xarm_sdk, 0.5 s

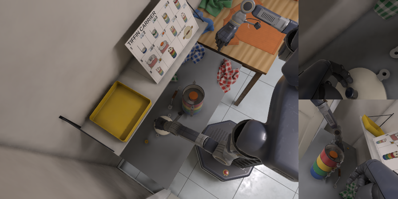R 375 -281 372, 3 13 -99, 25 96 14, 24, tips 15 20 124, 15 74 125, 6 44 74, -10 40 66, -22 39 60. L 482 211 30, 0 0 -100, -100 -2 0, 38, tips 15 -21 124, 24 -73 125, 6 -74 125, -10 -40 66, -21 -39 59. Base. Camera 207 446 1484, 29 -21 -93, -82 -55 -13
right.set_servo_cartesian([375.1, -281.4, 372.3, 172.0, -0.1, 165.1])
right.set_gripper_position(217)
right.move_thumb(15.1, 19.5, 124.1)
right.move_index(15.3, 74.2, 124.9)
right.move_middle(6.1, 43.7, 74.3)
right.move_ring(-10.2, 39.9, 65.8)
right.move_little(-21.7, 38.6, 59.8)
left.set_servo_cartesian([482.4, 211.3, 30.5, 179.9, 0.0, -88.8])
left.set_gripper_position(335)
left.move_thumb(15.0, -20.7, 124.3)
left.move_index(23.6, -73.4, 125.1)
left.move_middle(6.4, -73.5, 125.1)
left.move_ring(-9.6, -40.1, 65.7)
left.move_little(-20.6, -39.4, 59.3)
base.move(0.0, 0.0, 0.0)

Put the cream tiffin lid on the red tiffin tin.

right.set_servo_cartesian([375.2, -281.3, 372.4, 172.0, -0.1, 165.1])
right.set_gripper_position(218)
right.move_thumb(15.3, 20.1, 124.2)
right.move_index(15.2, 73.4, 124.9)
right.move_middle(6.1, 43.8, 74.2)
right.move_ring(-10.3, 39.8, 65.7)
right.move_little(-21.4, 38.6, 59.9)
left.set_servo_cartesian([481.8, 211.2, 29.1, 179.9, 0.0, -88.9])
left.set_gripper_position(210)
left.move_thumb(14.9, -27.8, 124.5)
left.move_index(23.6, -66.1, 125.1)
left.move_middle(6.3, -64.5, 125.1)
left.move_ring(-9.8, -40.7, 66.2)
left.move_little(-21.0, -38.8, 59.7)
base.move(0.0, -0.1, 0.0)
